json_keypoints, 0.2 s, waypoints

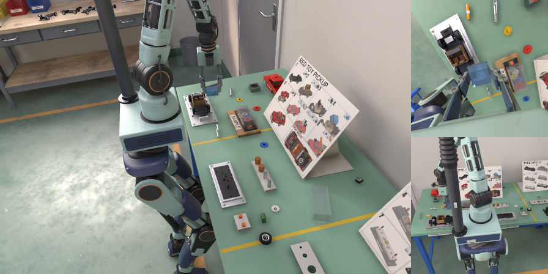R 265 232 137, 0 -1 -100, 99 -15 0, 53. Base. Camera 60 -949 835, 10 77 -63, 98 -20 -9
{"arm": {"points": [264.9, 232.9, 257.1, 228.6, 237.7, 137.1, 300.8, 226.5, 137.0]}, "base": [0.0, 0.0, 0.000]}

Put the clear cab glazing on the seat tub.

{"arm": {"points": [264.9, 232.3, 257.2, 233.2, 236.6, 137.2, 296.2, 226.7, 137.2]}, "base": [-0.1, -0.6, 0.000]}
